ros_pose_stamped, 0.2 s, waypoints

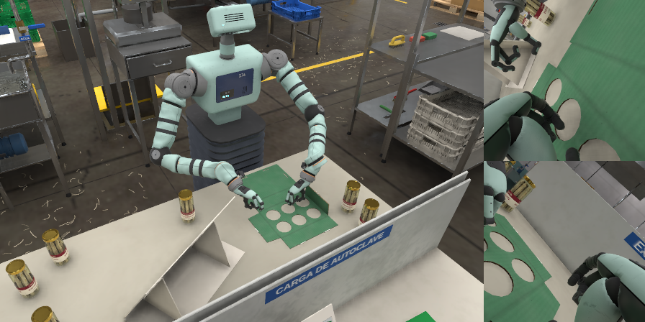R 534 -153 58, 45 13 -89, 85 24 46, 31, tips 12 9 91, 13 69 91, 5 37 62. L 547 37 13, 21 0 -98, -2 100 0, 16, tips 14 -20 90, 14 -60 92, 5 -37 62. Base. Camera 1389 -705 1088, -69 39 -61, 50 87 0
right_pose: {position: {x: 0.5337, y: -0.1528, z: 0.0576}, orientation: {x: 0.586, y: 0.774, z: 0.192, w: 0.143}}
right_gripper: {position: 0.0314}
right_thumb: {thumb_x: 0.0123, thumb_y: 0.0092, thumb_z: 0.0909}
right_index: {index_x: 0.0127, index_y: 0.0694, index_z: 0.0914}
right_middle: {middle_x: 0.0051, middle_y: 0.0370, middle_z: 0.0620}
left_pose: {position: {x: 0.5473, y: 0.0374, z: 0.0135}, orientation: {x: -0.008, y: 0.995, z: 0.001, w: 0.103}}
left_gripper: {position: 0.0160}
left_thumb: {thumb_x: 0.0141, thumb_y: -0.0197, thumb_z: 0.0905}
left_index: {index_x: 0.0141, index_y: -0.0597, index_z: 0.0916}
left_middle: {middle_x: 0.0054, middle_y: -0.0368, middle_z: 0.0618}
base: {forward: 0.0000, left: 0.0000, turn_left: 0.000}

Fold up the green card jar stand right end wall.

right_pose: {position: {x: 0.5246, y: -0.1662, z: 0.0317}, orientation: {x: 0.515, y: 0.817, z: 0.221, w: 0.137}}
right_gripper: {position: 0.0318}
right_thumb: {thumb_x: 0.0128, thumb_y: 0.0088, thumb_z: 0.0912}
right_index: {index_x: 0.0125, index_y: 0.0696, index_z: 0.0914}
right_middle: {middle_x: 0.0052, middle_y: 0.0369, middle_z: 0.0618}
left_pose: {position: {x: 0.5472, y: 0.0368, z: 0.0123}, orientation: {x: -0.008, y: 0.995, z: 0.001, w: 0.103}}
left_thumb: {thumb_x: 0.0141, thumb_y: -0.0194, thumb_z: 0.0911}
left_index: {index_x: 0.0149, index_y: -0.0593, index_z: 0.0916}
left_middle: {middle_x: 0.0054, middle_y: -0.0369, middle_z: 0.0626}
base: {forward: 0.0001, left: 0.0003, turn_left: 0.000}
